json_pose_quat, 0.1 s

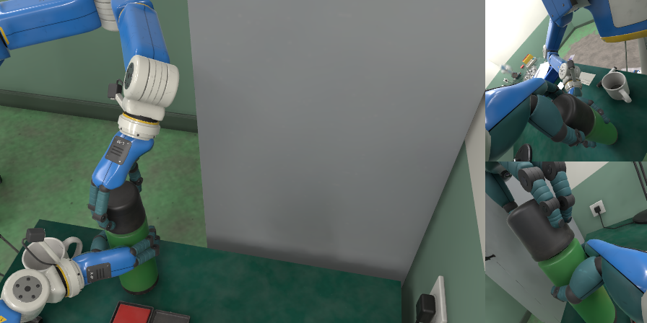R 444 -42 136, 17 94 -31, 98 -18 0, 50, tips 16 17 123, 21 82 124, 5 83 125. L 443 -64 240, 0 0 -100, 48 88 0, 70, tips 15 -5 125, 22 -90 125, 4 -89 126. Camera 659 -627 909, -1 71 -71, 100 2 0
{"right": {"position": [0.444, -0.042, 0.136], "rotation": [0.377, -0.622, -0.517, -0.451], "gripper": 0.050, "thumb": [0.016, 0.017, 0.123], "index": [0.021, 0.082, 0.124], "middle": [0.005, 0.083, 0.125]}, "left": {"position": [0.443, -0.064, 0.240], "rotation": [0.002, -0.245, -0.969, 0.000], "gripper": 0.070, "thumb": [0.015, -0.005, 0.125], "index": [0.022, -0.090, 0.125], "middle": [0.004, -0.089, 0.126]}}

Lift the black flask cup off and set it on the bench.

{"right": {"position": [0.444, -0.043, 0.136], "rotation": [0.374, -0.622, -0.519, -0.451], "gripper": 0.035, "thumb": [0.019, 0.066, 0.104], "index": [0.021, 0.053, 0.119], "middle": [0.005, 0.060, 0.118]}, "left": {"position": [0.445, -0.064, 0.240], "rotation": [0.003, -0.226, -0.974, 0.000], "gripper": 0.066, "thumb": [0.015, -0.011, 0.125], "index": [0.021, -0.084, 0.126], "middle": [0.004, -0.087, 0.125]}}
